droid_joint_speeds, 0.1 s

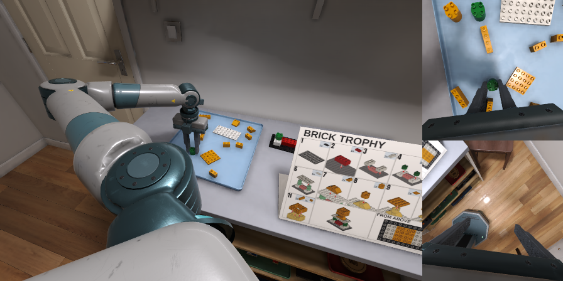R joints 109 58 -89 129 -71 97 -108, 441 -279 246, 0 0 -100, 0 -100 0, 128. L joints 96 118 -108 118 -98 80 -128, 232 655 24, 0 0 -100, 77 -64 0, 30. Torso joints 658. Base. Head 68 41. Camera 84 79 591, 28 70 -66, 93 -38 0

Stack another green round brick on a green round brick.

[0.00, 0.00, 0.00, 0.00, 0.00, 0.00, 0.00, 0.00, -0.01, -0.03, 0.27, 0.03, 0.13, 0.22, 0.03, 1.00, 0.001, 0.000, 0.000, 0.00, 0.00, 0.00]
